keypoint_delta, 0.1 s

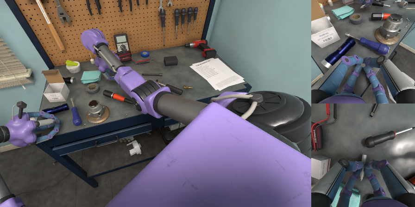R -241 589 737, 16 96 23, -38 28 -88, 6, tips 0 -12 175, 14 5 176, 2 13 176, -13 -6 176. L -467 594 391, 39 64 66, 84 -54 3, 8, tips 0 14 178, 14 1 178, 1 -14 178, -14 -2 178. Camera 1526, 0 76 65, 100 0 0

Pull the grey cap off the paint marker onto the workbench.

R500510500498502495502498505t500515490i473495481m498474482r526506482 L501507500493504500507496500t499480487i471502480m502531477r531497477
